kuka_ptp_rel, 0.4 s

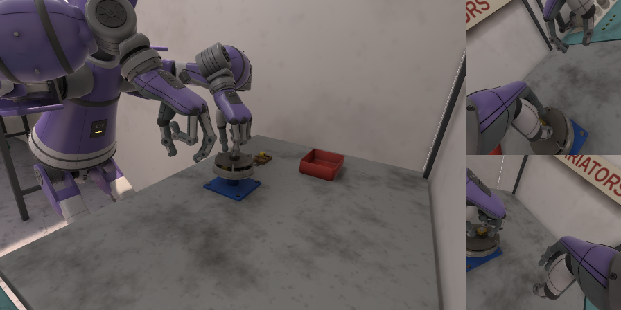R joints 134 50 -84 108 -102 72 -139, 563 -135 160, 1 0 -100, 94 34 1, 35, tips 15 22 124, 24 72 126, 6 71 125, -10 40 66. L joints 120 37 -76 113 63 -80 54, 537 41 105, 0 1 -100, -93 36 0, 14, tips 14 -26 125, 15 -66 126, 7 -44 74, -10 -40 66. Torso joints 331. Base. Camera 863 -443 327, -51 78 -37, 83 56 4

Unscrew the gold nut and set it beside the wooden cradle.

R: PTP_REL {A1 0.25, A2 0.18, A3 0.18, A4 -0.04, A5 0.29, A6 0.14, A7 -0.23}
R: GRIP(35.0)
L: PTP_REL {A1 1.33, A2 3.57, A3 -1.03, A4 -0.77, A5 1.43, A6 1.90, A7 -2.04}
L: GRIP(12.6)
L: SET_thumb({thumb_x -1.0, thumb_y 0.4, thumb_z -0.2})
SET_torso({t1 -2.2})
SET_base({forward 0.0, left -0.2, turn_left -0.05})
